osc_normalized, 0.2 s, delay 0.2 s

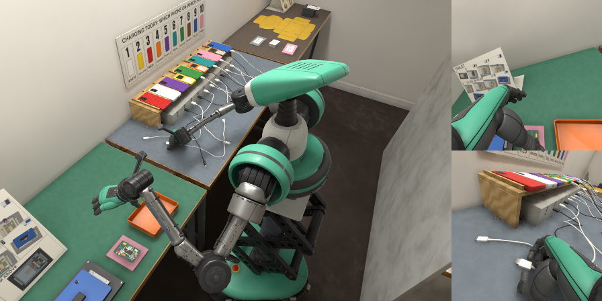R 586 -45 -4, 40 16 -90, 38 -93 0, 11, tips 17 28 106, 17 66 108, 6 44 74, -10 40 65, -22 41 58. L 436 429 203, 7 -16 -98, -91 -42 0, 96, tips 15 12 123, 21 -106 124, 4 -106 125, -13 -107 122, -28 -104 102. Base. Camera -66 763 1014, 27 -64 -72, -89 -45 6

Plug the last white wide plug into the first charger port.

[-0.001, 0.004, 0.017, 0.001, -0.002, 0.021, 0.90, 0.001, 0.031, -0.002, 0.003, -0.034, -0.001, 0.000, 0.000, 0.000, 0.000, 0.000, 0.000, -0.002, -0.005, 0.006, 0.000, 0.000, 0.000, 0.000, 0.000, 0.000, -1.00, 0.000, 0.000, 0.000, 0.000, 0.000, 0.000, 0.000, 0.000, 0.000, 0.000, 0.000, 0.000, 0.000, 0.000, 0.000, 0.000, 0.000, 0.000]
